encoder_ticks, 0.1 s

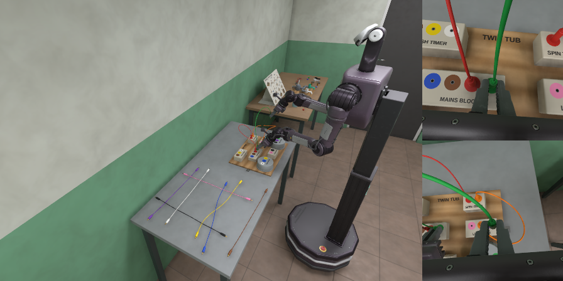R joints 13 4 -24 100 -6 -78 20, 576 -59 249, 53 11 -84, 20 -98 0, 11. L joints 3 -1 -25 77 29 -43 9, 556 133 64, 61 13 -78, 20 -98 0, 11. Torso joints 910. Base. Camera -174 1402 1095, 58 -60 -56, -74 -67 -4
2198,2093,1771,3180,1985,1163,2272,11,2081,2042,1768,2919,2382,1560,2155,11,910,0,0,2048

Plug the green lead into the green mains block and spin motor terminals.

2202,2090,1773,3175,1983,1163,2271,6,2090,2036,1776,2885,2369,1564,2163,6,909,0,0,2048
